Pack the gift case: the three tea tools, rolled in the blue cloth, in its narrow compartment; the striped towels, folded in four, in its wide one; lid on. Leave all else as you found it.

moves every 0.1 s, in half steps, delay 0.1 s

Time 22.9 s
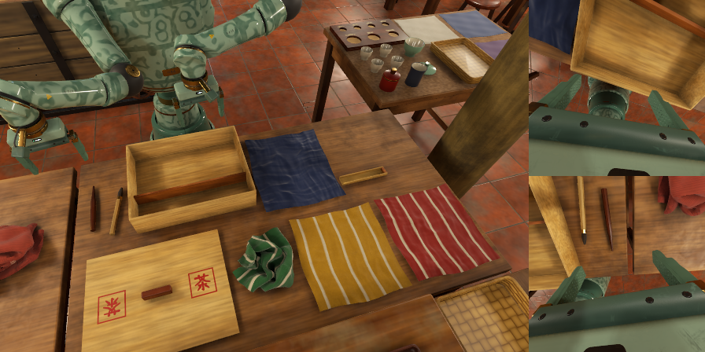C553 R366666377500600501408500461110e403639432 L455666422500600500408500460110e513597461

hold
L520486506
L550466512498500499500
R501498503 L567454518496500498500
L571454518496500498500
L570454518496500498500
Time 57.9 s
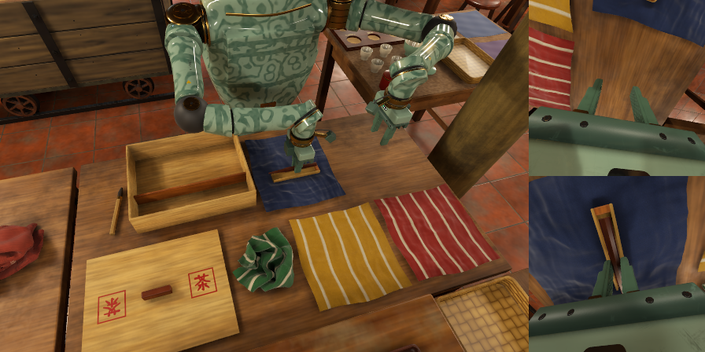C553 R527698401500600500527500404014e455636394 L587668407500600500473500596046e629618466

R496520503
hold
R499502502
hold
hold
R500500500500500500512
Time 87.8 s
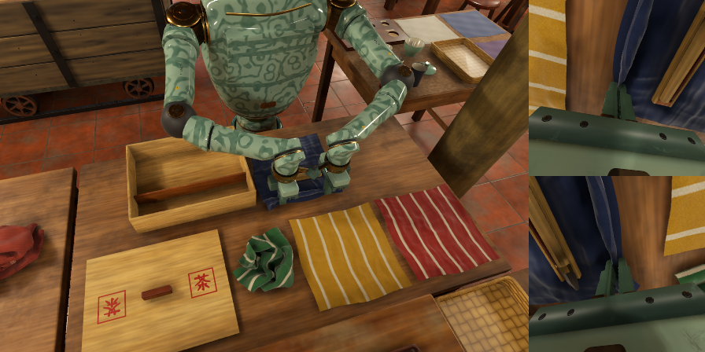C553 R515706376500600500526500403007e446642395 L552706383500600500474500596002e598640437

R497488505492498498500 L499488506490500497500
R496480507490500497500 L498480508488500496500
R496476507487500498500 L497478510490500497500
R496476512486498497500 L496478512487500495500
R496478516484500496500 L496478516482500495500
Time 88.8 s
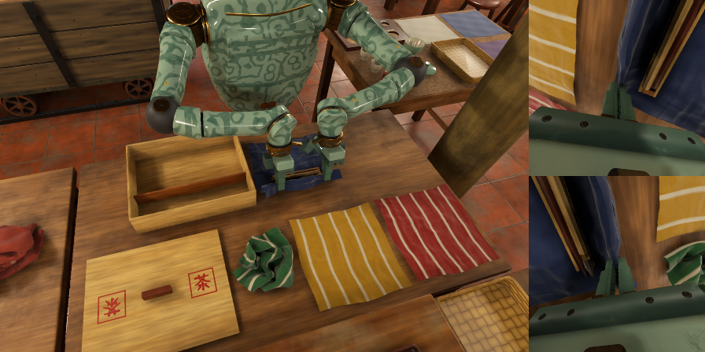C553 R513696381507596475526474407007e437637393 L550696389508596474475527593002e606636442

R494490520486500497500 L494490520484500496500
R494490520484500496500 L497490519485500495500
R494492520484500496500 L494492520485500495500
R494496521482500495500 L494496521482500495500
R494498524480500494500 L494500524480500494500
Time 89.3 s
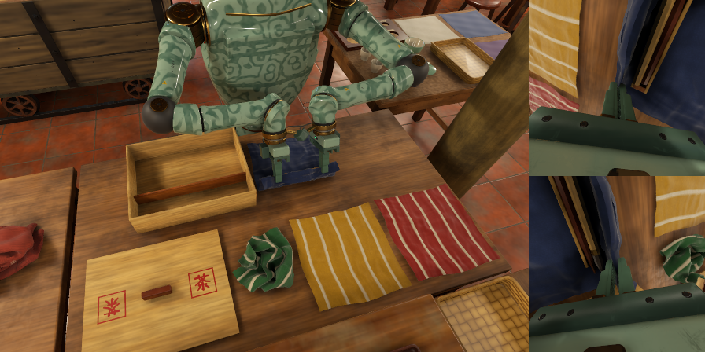C553 R512694387511590459524457413007e435636393 L549694395512590459476543587002e609636443

R494502526480500494500 L494502526480500494500
R494504526481500497500 L494504526482498495500
R493508523481500497500 L493508523482498495500
R494514520482500495500 L494514520482500495500
R494516520482500495500 L494516520483500494500
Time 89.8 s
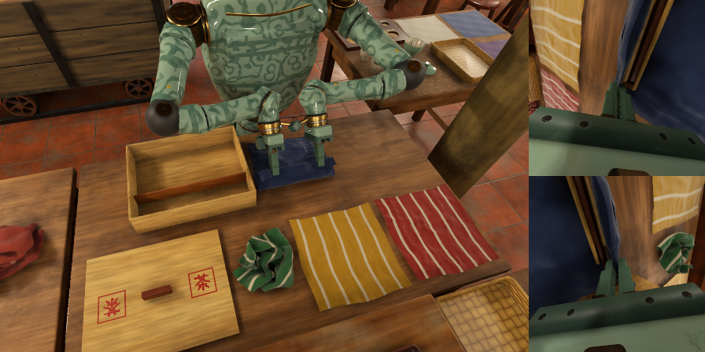C553 R510695393515581443522441422007e436640394 L547695401516581443478559578002e608640444

R495514518484500496500 L495514518483500494500
R496508512490500497500 L498508513
L500502504496500500500
hold
L500500500500500500500
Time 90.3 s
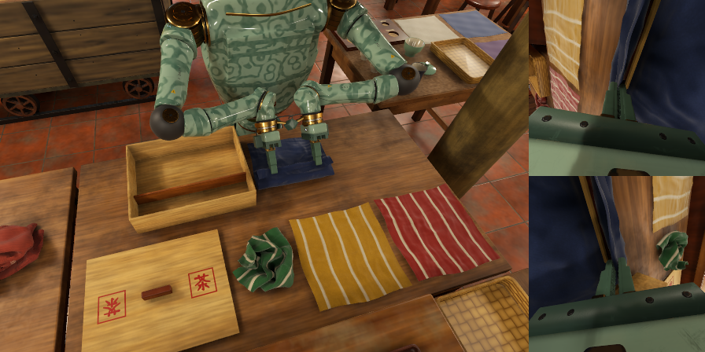C553 R509698396518575436520433428007e438645396 L546698404518574435480567571002e607645445

hold
hold
hold
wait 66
R500500500500500500513 L500498500500500500518
hold
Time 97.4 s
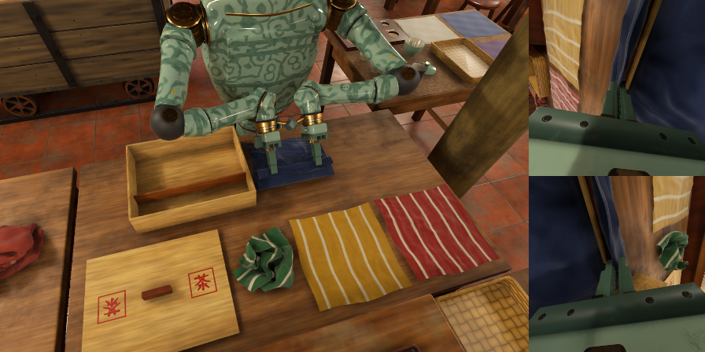C553 R509698396517575436520434428007e438645396 L546698404518574436480567572002e607645445

hold
hold
R499498502500500500520 L499500502500500500520
hold
hold
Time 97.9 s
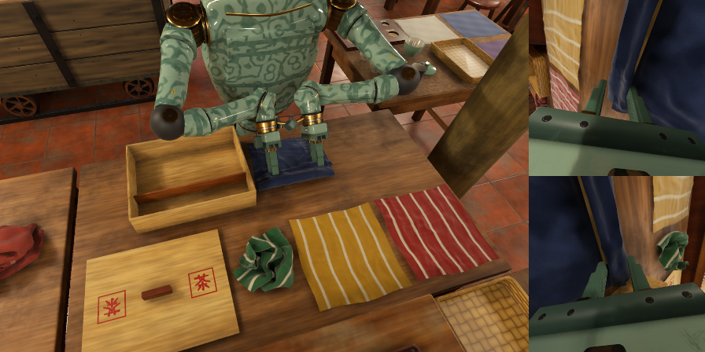C553 R509698396517575436520434428034e438645396 L546698404518574436480567572034e607645445

hold
hold
hold
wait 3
R495492513504500502500 L499490515505500503500
R489482526510500503500 L498482530512500504500
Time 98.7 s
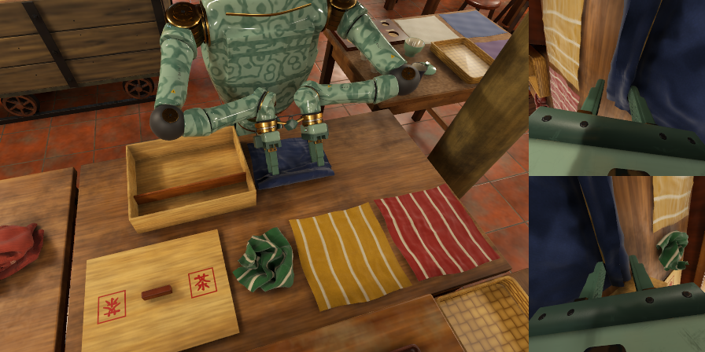C553 R509698396517575436520434428040e438644396 L546698404518574436480567572040e607645445

R488478532512500504500 L498480535513500502500
R486482531512500504500 L496482534513500505500
R488490532518500505500 L494488533518500505500
R492496534522500505500 L492496534522500505500
R491500536524500506500 L489500535526500506500
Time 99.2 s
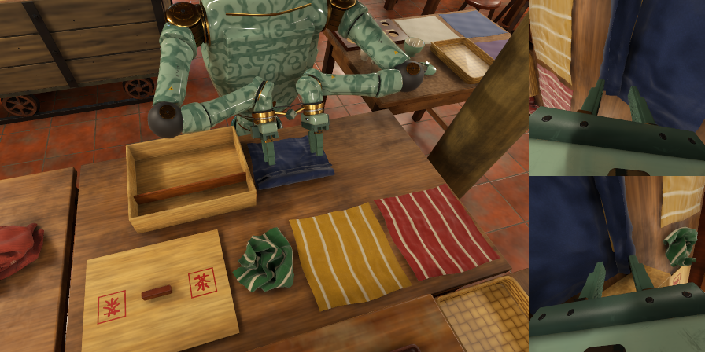C553 R506694404515582445522443421040e437641395 L545694413515583446478556580040e608641445

R491502536526500506500 L491500536525500508500
R491500536525500508500 L492500534523500507500
R491498536525500508500 L491500536526500506500
R491500536524502506500 L491500536526500506500
R491500536524502506500 L491498536524500506500
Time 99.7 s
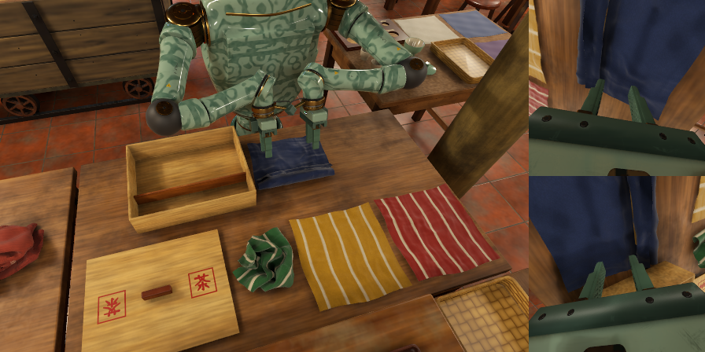C553 R503694414509594466526465410040e437638394 L542694423509594467475534590040e609638445

R491498536526500506500 L491498536524500506500
R492500534526500506500 L489500535524500506500
R493508532521500506500 L490506533521500506500
R492514529518500505500 L492514529520500506500
R492516529518500505500 L494518529518500505500
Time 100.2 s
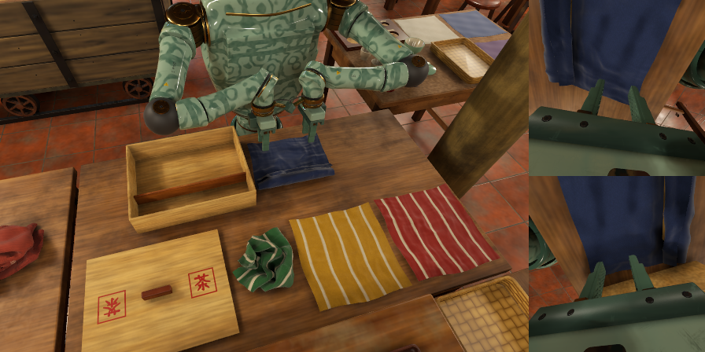C553 R501694422504599487526486405040e436638394 L540694431504599487474514595040e609637444

R493514528516500504500 L494514526516500504500
R495508518510500503500 L495508518510500503500
hold
hold
R500500500
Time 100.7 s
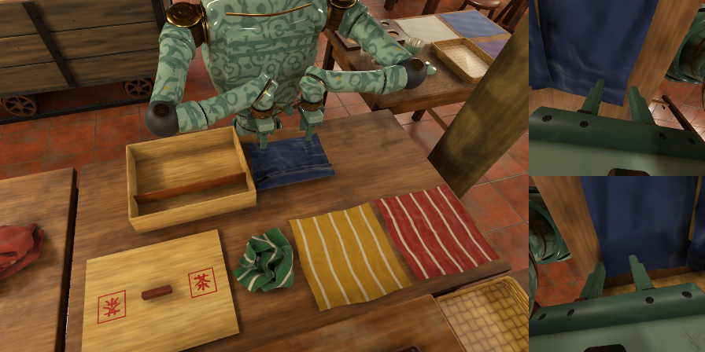C553 R499697429500600499527499404040e435641395 L538697437500600500473500596040e610640445

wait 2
R499510502500500500497 L502510501500500500497
R498522504500500500495 L502520501500500500495
R497524505 L502524501
R497524505500500500497e495528511 L504524500500500500497
R497524505 L504524500
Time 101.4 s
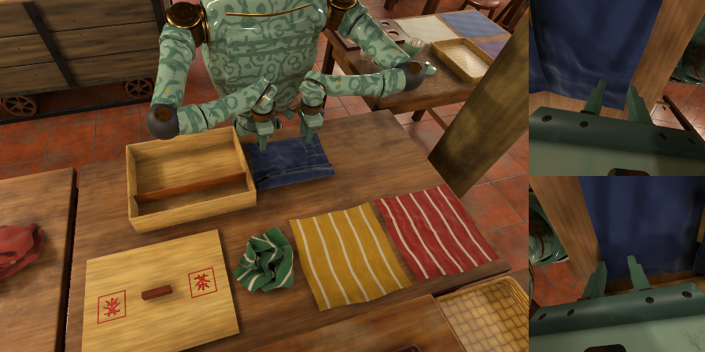C553 R499701429500600500527500404035e435644396 L539701437500600500473500596035e610642447

R497522505 L502522501
R498514504 L502514501
hold
hold
R500500500
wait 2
L500498500
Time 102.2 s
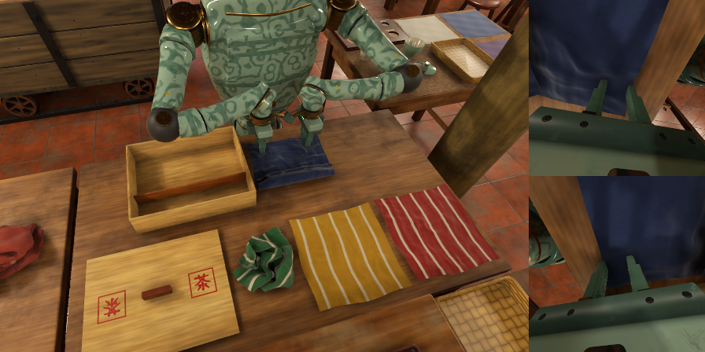C553 R499706430500600500527500404032e434649397 L540706437500600500473500596032e610646449

hold
L500498500
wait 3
L500502500
R500502500
L500504500
R500504500 L500504500
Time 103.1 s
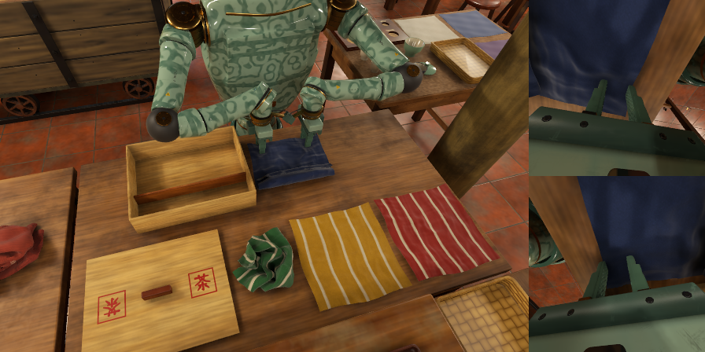C553 R499706430500600500527500404032e434649398 L540706437500600500473500596032e610646449

L500504500
R500504500500500500493 L500504500500500500493
R501502498 L501504498
R503502495500500500490 L500504496500500500494
R502504492 L501504494
R502504492498500499494 L503504495500500500493
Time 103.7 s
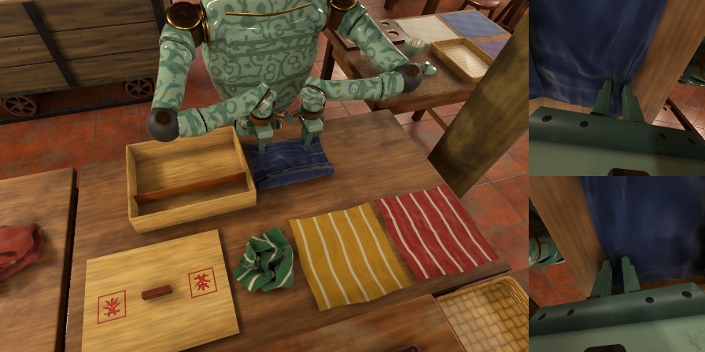C553 R499706430500600500527500404018e434649398 L539706437500600501473499596019e610646449

R502502492 L504504493
R502502492500500500496 L504504493500500500496
R501504494 L502504492
R501504494500500500495 L501502494498500499495
R502502492 L503502495
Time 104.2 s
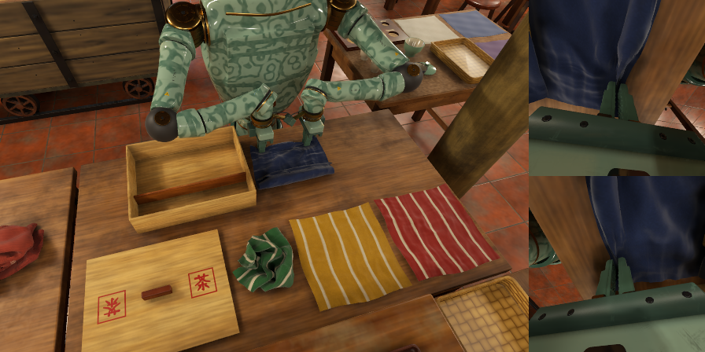C553 R499706428500600501527500404007e433648398 L540706436500600501474499596007e610646449

R502504492 L503504495
hold
hold
R499502497
L501502498
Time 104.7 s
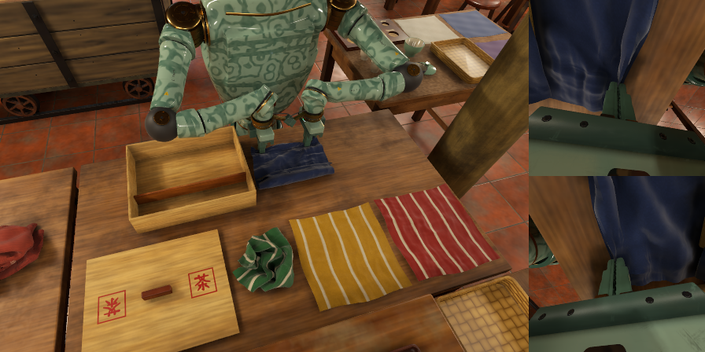C553 R500706427500600501527501404002e433648398 L540706435500600500474500597002e610645449

hold
hold
hold
hold
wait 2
R501490498497500501500 L501488498
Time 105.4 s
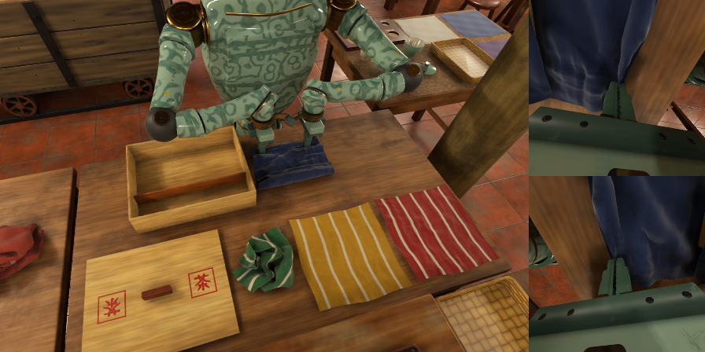C553 R500706427500600501527500404002e433648398 L540706434500600500474500597002e610645449

R502476496 L502474496
R503468495 L502468496
R501464494 L500466496500498500500
R503462490502500501500 L501464489504498502500
R504460484506500501500 L504460484505500503500
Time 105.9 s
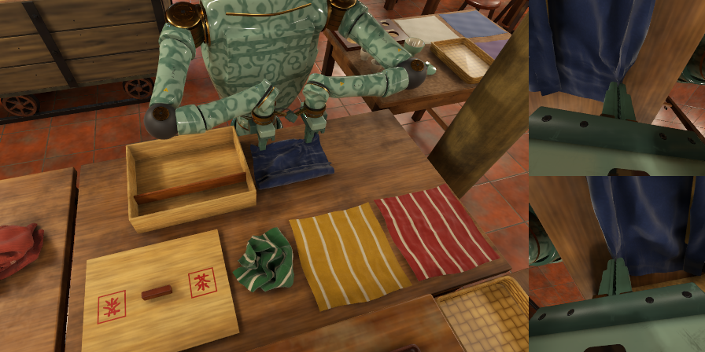C553 R500700425500600499527499404002e434643395 L541700433500600500473500596002e611640447

R506458480508500502500 L506458480506500501500
R506458479506502501500 L505460482506500501500
R507464477506500501500 L506464479506500501500
R508472475505500503500 L508472475506500501500
R507474472505500503500 L506474474506500501500
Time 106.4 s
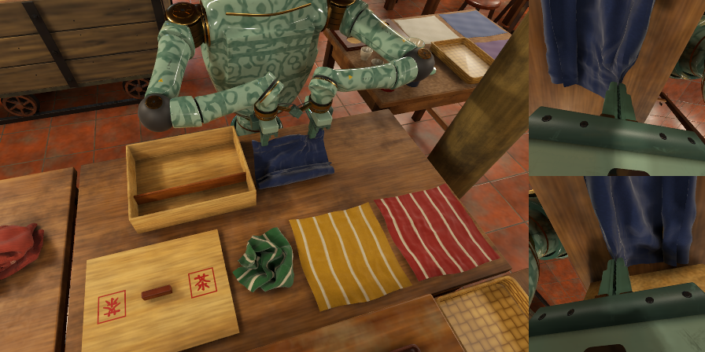C553 R502689420499600505527505404002e434634393 L542689428498600506473494596002e612632445

R507474472506500501500 L506474474505500503500
R506474474506500501500e501490498 L506474474505500503500
R507474472505500503500 L506476474506500501500
R509482469504500502500 L508482471506500501500
R508488466504500500500 L509486469506500501500
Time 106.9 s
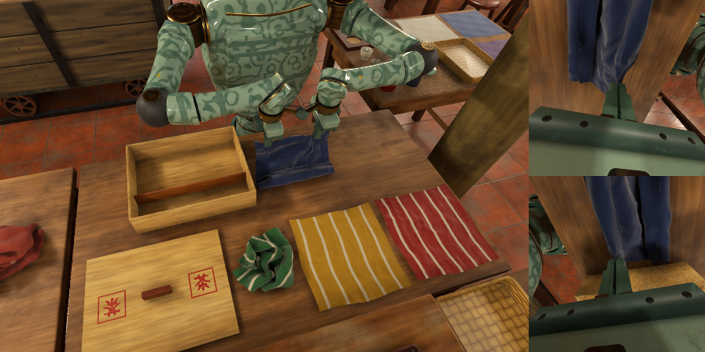C553 R503682413497599511527511404002e435629392 L544682421497599511473489596002e611627444

R509488464506500501500 L507488468504500502500
R509488464506500501500 L508488466504500502500
R509488464504500502500 L510490467506500501500
R508490466504502502500 L509492469506500501500
R508498466506500501500 L507498468504500500500e487508491
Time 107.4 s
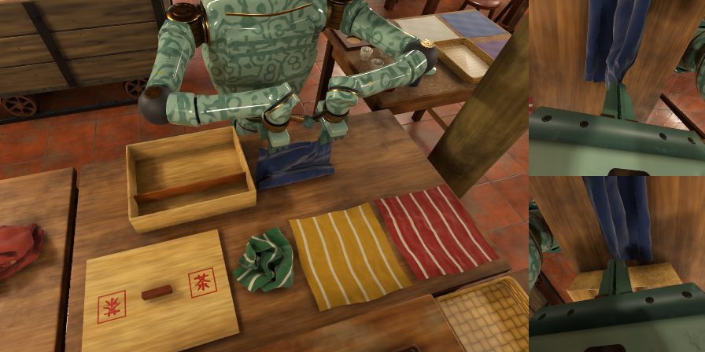C553 R506679403495599516527517405002e437627392 L546679412495598517473483595002e609624442

R508506466506500501500 L507506468504500502500
R507512468504500502500 L508512471505500503500
R509512469504500502500 L508510471506500501500
R510510467506500501500 L508510471504500500500
R507512468506500501500 L508512471504500502500
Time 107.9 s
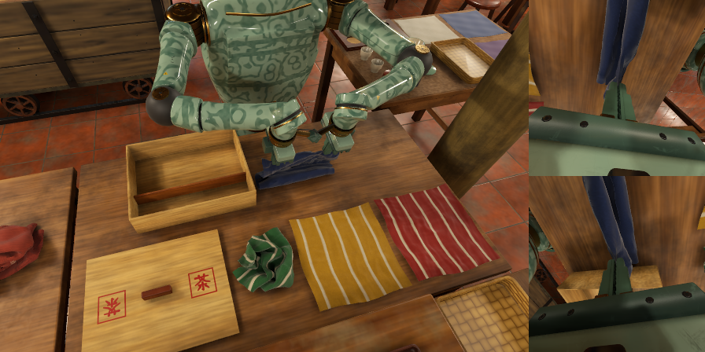C553 R509680392493597522526523406002e441628392 L549680402493597523474476593002e605627439

R507518472504500502500 L506518474505500503500
R506524476504500502500 L507524477506500501500
R505526478504500500500 L506526479504500500500
R505528478504500500500 L506528480504500500500
R506528479505500503500 L506528480504500500500
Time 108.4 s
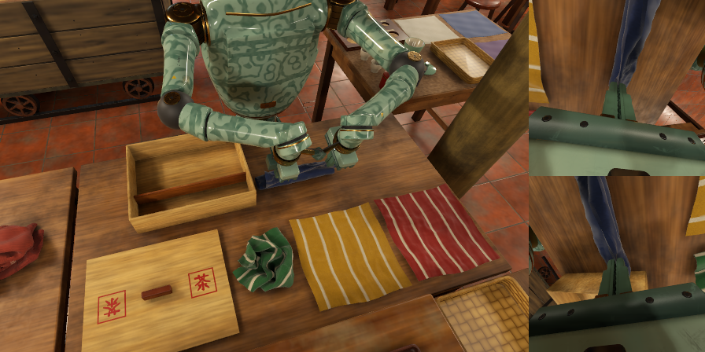C553 R511686384492596527526528408002e447632392 L551686395492596528474470592002e600630436

R506528480505500503500 L506528480504500502500
R505532482504500502500 L504532484505500503500
R503538486504500500500 L502538487506500501500
R502538487506500501500 L504540488506500501500
R503536490505500503500 L503536490
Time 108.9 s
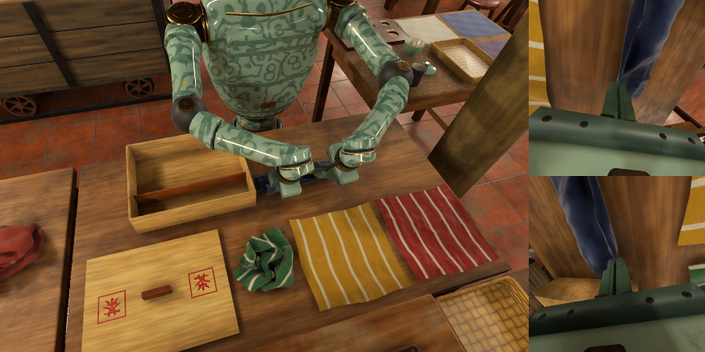C553 R513695379491594533525534409002e454637394 L553695390491594534475465590002e593636433

R501520494 L502520496502500501500
R500506500500500500500 L500506500
hold
L500498500
R500498500
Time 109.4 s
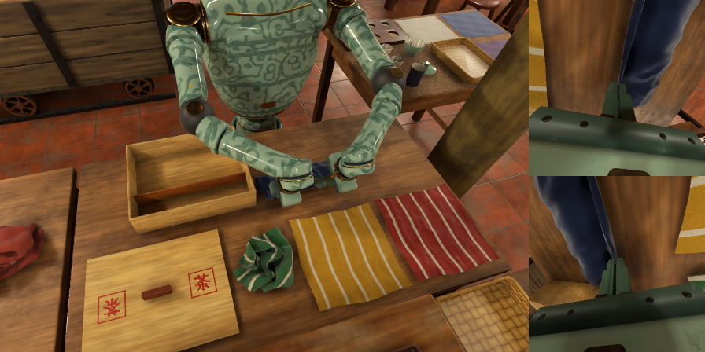C553 R513700378490593535525537410002e457640395 L553700388490593536475462589002e590639433

hold
hold
R502500496502500501500 L502500496503500499500
R503502490 L502504492
R504504488502500501500 L503504490502500501500
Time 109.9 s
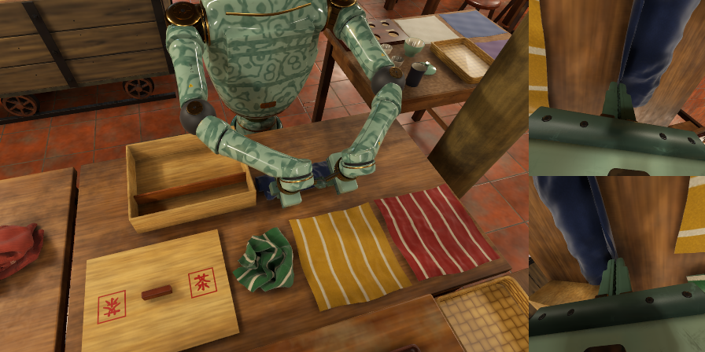C553 R513700377490593536525538411002e458640396 L553700388490592537475462589002e589639432

R503504490504500500500 L503504490502500501500
R503502490 L503504490502500501500
R504504488502502501500 L503504490503500499500
R504506488504502502500 L503504490504500500500
R501506489504500502500 L503506490
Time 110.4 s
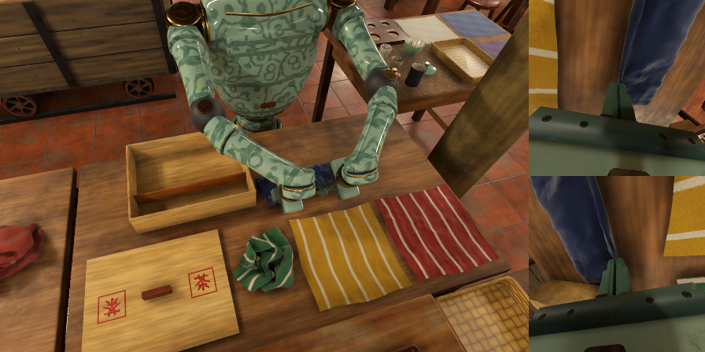C553 R514702374490591539524541412002e465640397 L554702385489591539475459588002e584639430

R503506490 L501508489504500502500
R502506492502500501500 L503508490
R500504496504500502500 L502504496503500499500
hold
L500500500
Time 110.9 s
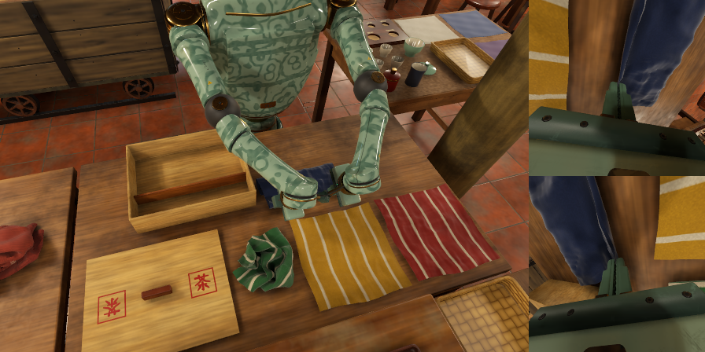C553 R515704371489590543523544413002e474639401 L555704382488590542476456586002e575640428

hold
hold
hold
R500498500496500498512 L502496501496502500512
R500496500493500496526 L500494500491502500526
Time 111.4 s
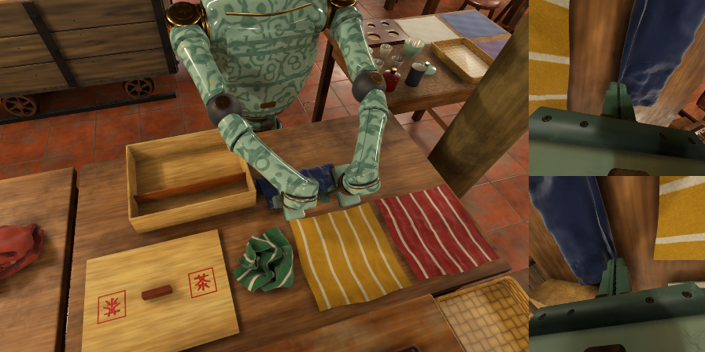C553 R515704371488590542523544413002e474639401 L555704382489590543476456586002e575640428

R499494502490498497500 L500492500492500498500
R499494502492498498500 L499492502492500498500
R497496501496500498500 L499496502494500499500
hold
hold
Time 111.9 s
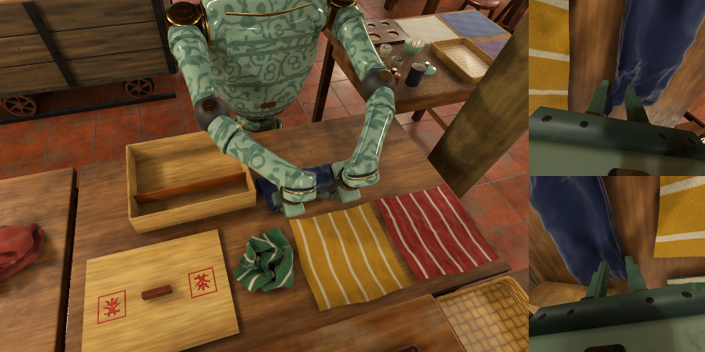C553 R515703371490593536525538411028e466640398 L555703382490593536476463590028e582639430

hold
hold
hold
R500496500498500499500 L500496500
R502486501492500498500 L502486501494500499500
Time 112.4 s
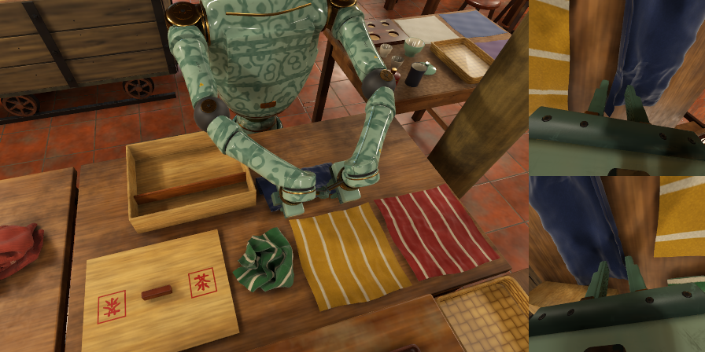C553 R515703371490593536525538411028e466640398 L555703382490593536476463590028e582639430

R501476503487500498500 L503476504488500496500
R498472504486500497500 L504472505487500495500
R499472502487500495500 L503472504486500497500
R500472500487500495500 L504472502486500497500
R502474505486500497506 L507472504486500497500
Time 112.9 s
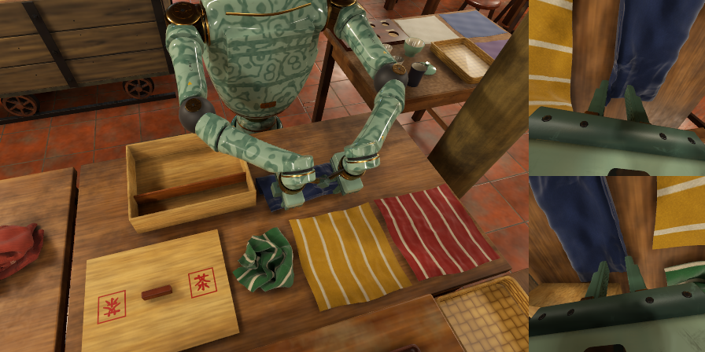C553 R515696371493597525526526407028e458637395 L555696382493597525475474593028e591636432

R503480515486500497500 L523470516487498495500
R504488527487500495505 L542470528487500495500
R506490532487500495500 L552472534487500498500
R506490532487500498505 L552472534487500498500
R506490532487500498500 L552470534488500496500
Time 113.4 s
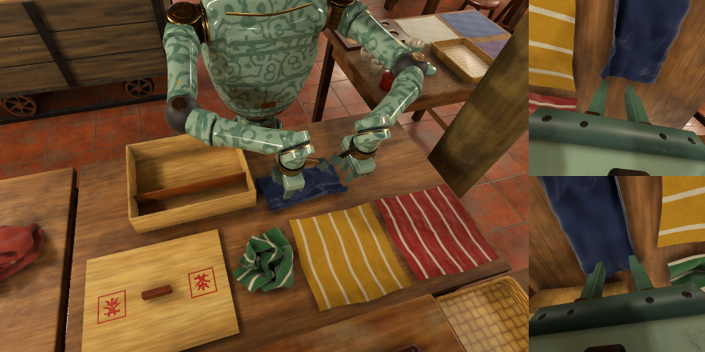C553 R516692376497599512527513404039e450635393 L564689387496599513474486596028e605633440

R505492534488500496506 L552470534488500496500
R506492532488500496500e487506500 L551472533488500496500
R508492533488500496504 L551472533490500497500
R516498535 L544474527495500497500
R527502536498500499504 L537476519498500499500
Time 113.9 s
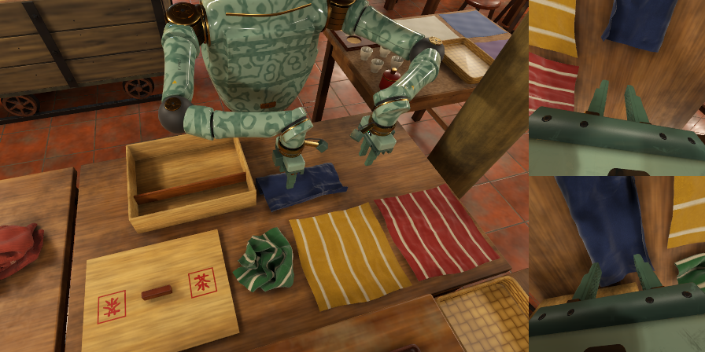C553 R518690385500600500526500404054e446635393 L578682397499600501473499596028e621629454

R532506539 L534476517
R532508539500500500504 L534476517
R532506539 L536476518
R528506537 L532478516
R518504523 L519488512
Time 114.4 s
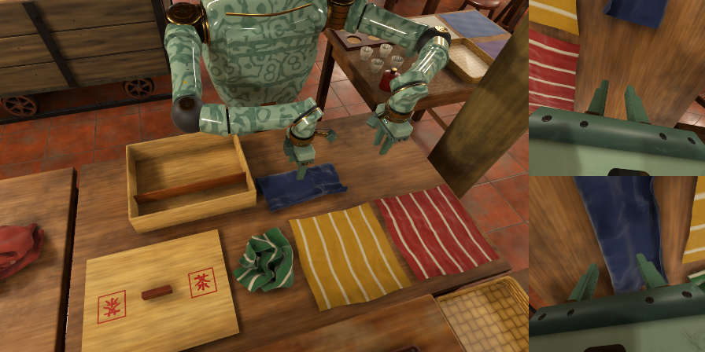C553 R527692396500600499526499404062e453636394 L589674402500600500473500596028e627625462

hold
hold
L498498499
R500500500500500500506
R500512500
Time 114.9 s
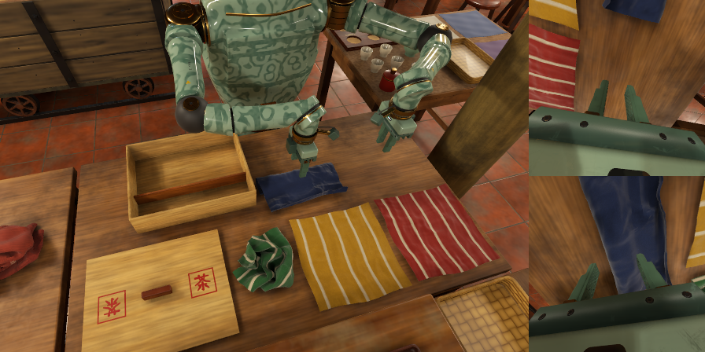C553 R528692398500600499526499404062e456636394 L590673403500600500474500596028e628624464

R499528497502500501506
R498534495
R497532496
R498528499
R498524499
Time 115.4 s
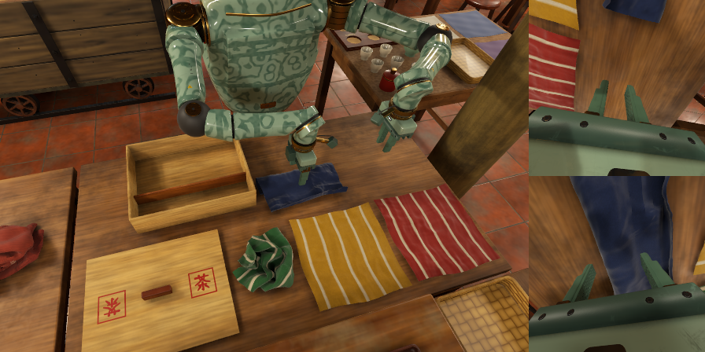C553 R528699397499600500526501404074e456641395 L590673403500600500473500596028e628624464

R500520500
R499520502
R499512502
hold
hold
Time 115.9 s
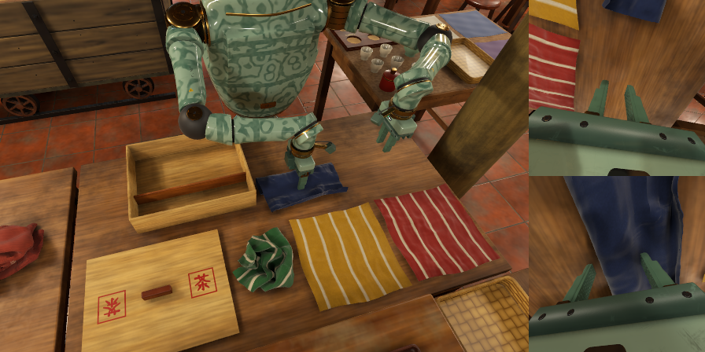C553 R528705397500600500526500404074e456644396 L590673403500600500473500596028e628624464

hold
R499500502500498500495
hold
R500498500500500500495
R500498500
hold
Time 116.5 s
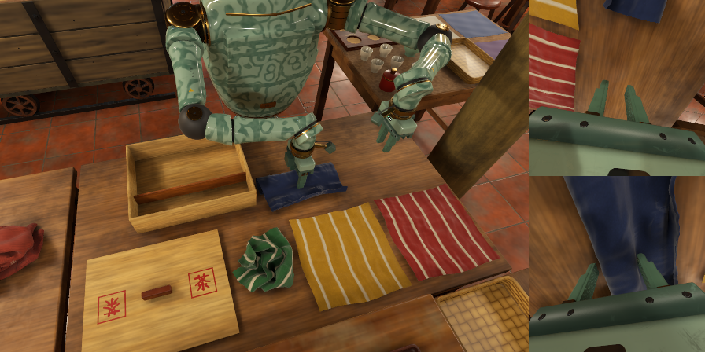C553 R528705397500600500527501404064e456644396 L590673403500600500473500596028e628624464

R499500502500500500495
hold
R500500500500500500495
R500498500
R499498502500500500497
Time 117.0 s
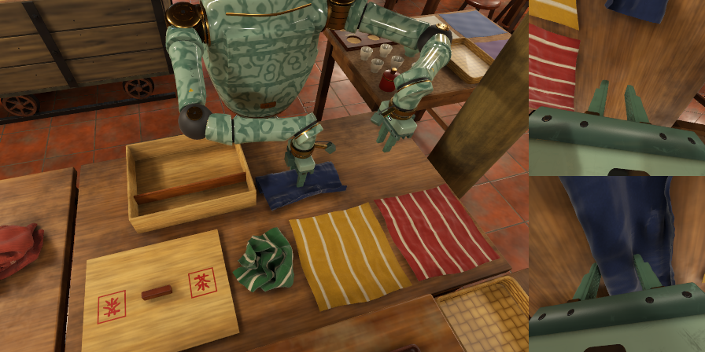C553 R528705397499600500527501404054e456644396 L590673403500600500473500596028e628624464

hold
hold
R500500500500500500495
hold
R499500502500500500495
